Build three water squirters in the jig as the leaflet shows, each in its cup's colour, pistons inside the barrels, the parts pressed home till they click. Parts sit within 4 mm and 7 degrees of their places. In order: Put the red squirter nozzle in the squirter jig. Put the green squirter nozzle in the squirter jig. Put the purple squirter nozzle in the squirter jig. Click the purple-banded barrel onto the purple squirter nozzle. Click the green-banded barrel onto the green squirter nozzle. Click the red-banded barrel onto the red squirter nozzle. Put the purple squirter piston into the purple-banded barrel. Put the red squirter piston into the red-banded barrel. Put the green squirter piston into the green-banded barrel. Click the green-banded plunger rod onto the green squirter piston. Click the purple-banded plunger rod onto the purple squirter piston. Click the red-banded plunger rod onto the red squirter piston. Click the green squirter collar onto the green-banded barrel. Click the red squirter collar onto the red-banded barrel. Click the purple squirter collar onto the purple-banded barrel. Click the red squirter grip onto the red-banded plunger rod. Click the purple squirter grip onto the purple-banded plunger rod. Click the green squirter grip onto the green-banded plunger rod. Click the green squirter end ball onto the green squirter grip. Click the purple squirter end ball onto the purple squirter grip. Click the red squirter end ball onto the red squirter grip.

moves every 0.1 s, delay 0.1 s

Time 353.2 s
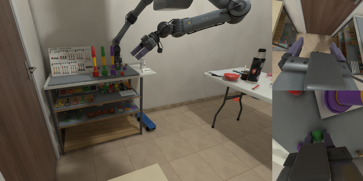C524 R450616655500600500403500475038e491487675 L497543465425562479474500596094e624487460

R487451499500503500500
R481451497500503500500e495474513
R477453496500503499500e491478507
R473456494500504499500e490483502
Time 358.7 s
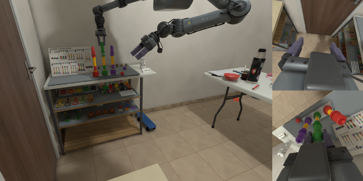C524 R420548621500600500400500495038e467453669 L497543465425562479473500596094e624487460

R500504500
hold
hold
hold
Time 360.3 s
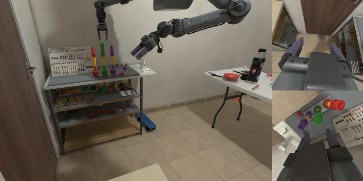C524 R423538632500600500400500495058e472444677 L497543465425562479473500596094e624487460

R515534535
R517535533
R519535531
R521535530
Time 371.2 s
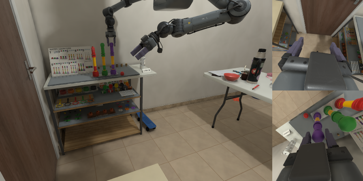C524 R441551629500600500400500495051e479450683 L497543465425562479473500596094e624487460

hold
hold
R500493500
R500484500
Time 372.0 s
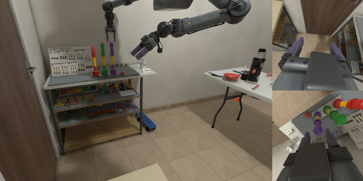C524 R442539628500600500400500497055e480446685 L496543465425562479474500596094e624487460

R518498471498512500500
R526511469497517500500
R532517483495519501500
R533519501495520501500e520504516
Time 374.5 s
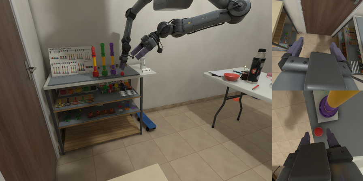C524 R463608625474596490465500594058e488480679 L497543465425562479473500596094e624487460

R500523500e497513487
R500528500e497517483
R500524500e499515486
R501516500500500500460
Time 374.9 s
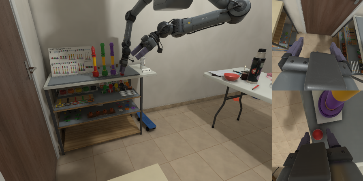C524 R463617625474596490465500594058e488485674 L497543465425562479473500596094e624487460

R500507500500501500460
R500503500500500500460
R500501501500500500460
R500500501500500500460
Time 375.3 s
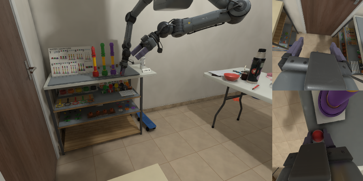C524 R463622625474596490465500594039e488488671 L497543465425562479473500596094e624487460

R500500500
hold
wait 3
R500494500
R500485499
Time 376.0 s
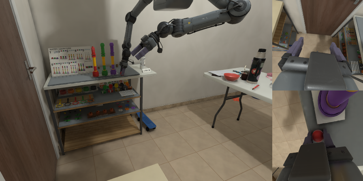C524 R463622625474596490465500594039e488488671 L497543465425562479473500596094e624487460

R497474495
R494464489
R489460481500498500500e492479509
R486461475e488482502
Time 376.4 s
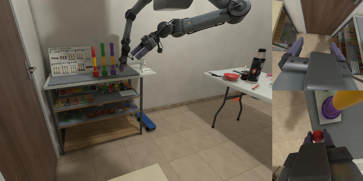C524 R462610622474596490465500594039e487482676 L497543465425562479474500596094e624487460

R482463470500498500500
R481465469500497500500
R478466469500497500500
R476466470500497500500
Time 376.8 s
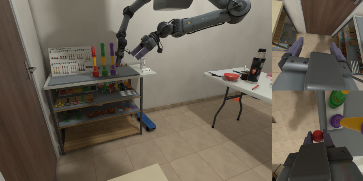C524 R455594610474596489461500592039e482476676 L497543465425562479473500596094e624487460

R474465474500497500500e482490487
R473464477500497500500e481487487
R470463482500497499500
R469463487500497499500
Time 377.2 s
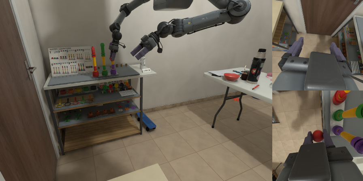C524 R444578598474596488457500590039e475471670 L497543465425562479473500596094e624487460

R468462493500498500500
R468462498500498500500
R467462504500497500500
R467463509500497500500e493479500
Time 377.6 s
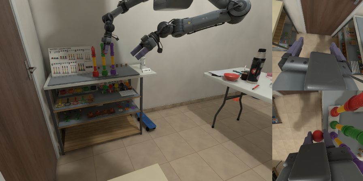C524 R428559593476596486453501588039e470465668 L497543465425562479473500596094e624487460

R467464514501497500500
R467466518501497500500
R469468522500498500500
R469470524500498500500
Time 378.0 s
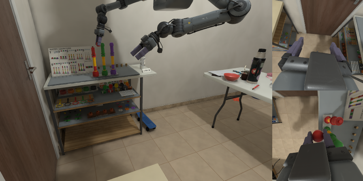C524 R413543600476596486449500586039e468456669 L497543465425562479474500596094e624487460

R469475526500498500500
R472482526
R480495520
R488506513
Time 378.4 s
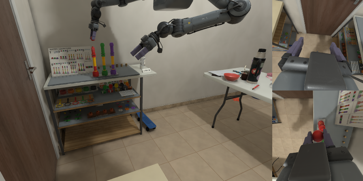C524 R400533611477596485447500585039e468450671 L497543465425562479474500596094e624487460

R495512506
R499511501500499501500
R500506499
R500502500500500500500
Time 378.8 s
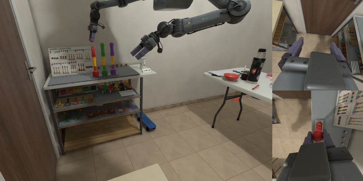C524 R398537613476596485447500584039e468452670 L497543465425562479473500596094e624487460

hold
hold
hold
R500505500
R499510501e499502498
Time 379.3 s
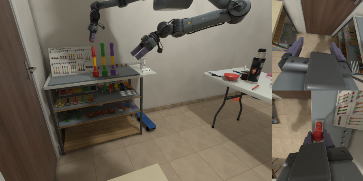C524 R398538613476596485447500585039e468452670 L497543465425562479473500596094e624487460

R499516501e498502497
R499518501
R500516500
R500512500
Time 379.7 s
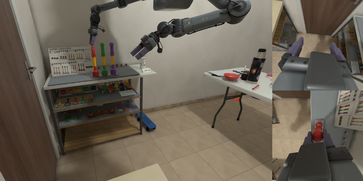C524 R398545613477596485447500585039e467454669 L497543465425562479473500596094e624487460

R500509500
R501507500
R501504500
R500501500
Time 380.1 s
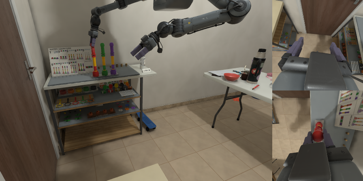C524 R398549613476596485447500585039e467456668 L497543465425562479473500596094e624487460

hold
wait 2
R500502500
R501506500
R502510501
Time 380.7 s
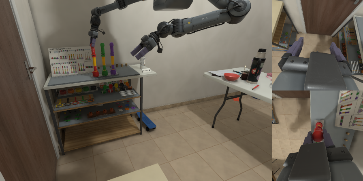C524 R398549613476596485447500585039e467456668 L497543465425562479473500596094e624487460

R505515502
R507519503
R509522503
hold
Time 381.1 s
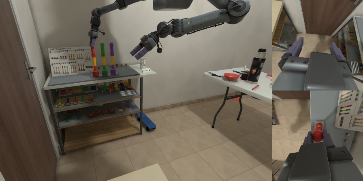C524 R397550613475595484447500585039e468457668 L496543465424562479473500596094e624487460

R509518502
R505509501
R502500500
R500494499
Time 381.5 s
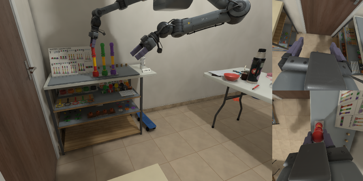C524 R398551613475596484447500585039e468457669 L496543465425562479473500596094e624487460

R499489499
R499484499
R500482500
R500488500
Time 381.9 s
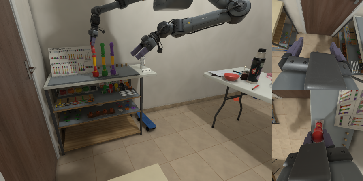C524 R398545613476596485447500585039e468455668 L497543465425562479473500596094e624487460

hold
R500500500
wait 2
R500503500
R500507500
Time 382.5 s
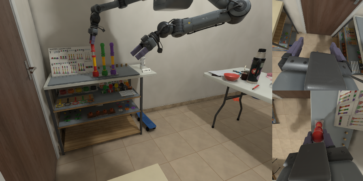C524 R398543613476596485447500585039e468454669 L497543465425562479473500596094e624487460

R500513500
R500516500
R500513500
R500508500500500500517
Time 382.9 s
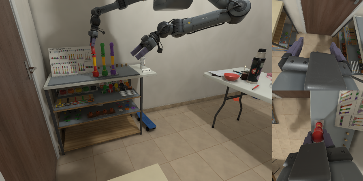C524 R398549613476596485447500585039e468456668 L497543465425562479473500596094e624487460

R500504500
R500502500
hold
hold
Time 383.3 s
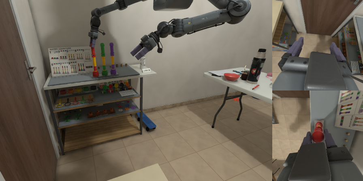C524 R398551613476596485447500585053e467458667 L497543465425562479473500596094e624487460

hold
hold
hold
hold
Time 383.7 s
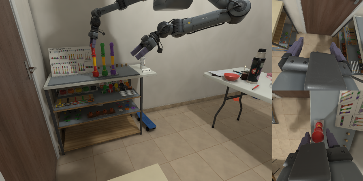C524 R398551613476596485447500585056e467458667 L497543465425562479473500596094e624487460

R500494500
R500487500e500491503
R500477501e500486505
R501469500500500500539
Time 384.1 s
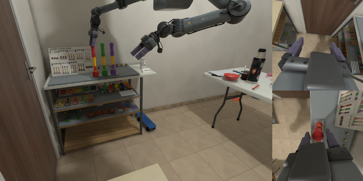C524 R398547613476596485447500585056e467456668 L497543465425562479473500596094e624487460

R506468500
R512472500
R525483501
R537493501
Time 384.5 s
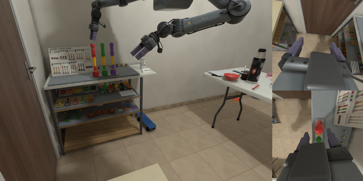C524 R402533613476596485447500585070e469450672 L496543465425562479473500596094e624487460

R545499501
R547501501
R545502501
R540502501e518495517
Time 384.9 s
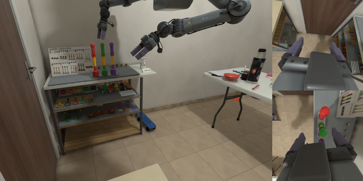C524 R422533615476596485447500585094e478449683 L497543465425562479474500596094e624487460

R528501501
R516500501
R508500500
hold
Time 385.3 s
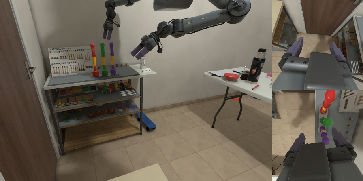C524 R433533615476596485447500585094e483448688 L497543465425562479474500596094e624487460

hold
hold
hold
R501499495
R503496489
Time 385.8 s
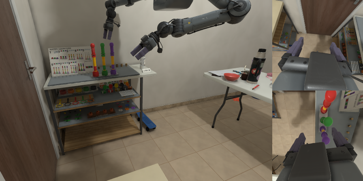C524 R433533615476596485447500585094e484448688 L497543465425562479473500596094e624487460

R506492480
R509490473
R510488468
R511487466
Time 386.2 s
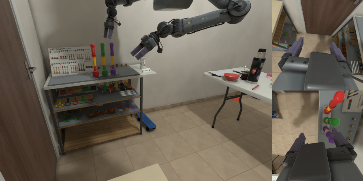C524 R436530605476596485447500585094e479449684 L497543465425562479473500596094e624487460

R511488467
R510489470e479492477
R507492478e484488484
R504494487e490492488
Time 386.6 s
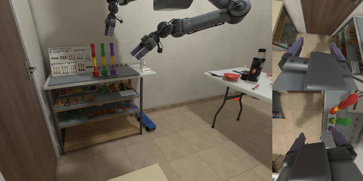C524 R441525593476596485447500585094e470448674 L497543465425562479473500596094e624487460

Re496496495
hold
R500500500
hold
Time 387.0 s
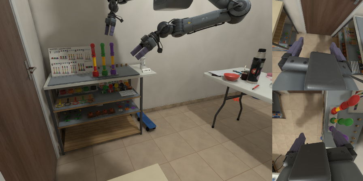C524 R442523590476596485447500585094e468445671 L497543465425562479473500596094e624487460

hold
hold
hold
hold
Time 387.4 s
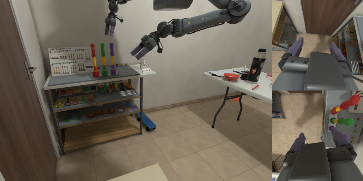C524 R442523590476596485447500585094e468445671 L497543465425562479473500596094e624487460

hold
hold
hold
hold
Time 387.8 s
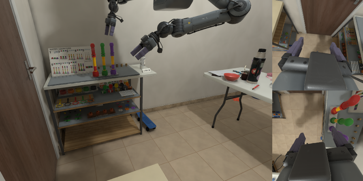C524 R442523590476596485447500585094e468445671 L497543465425562479473500596094e624487460

done
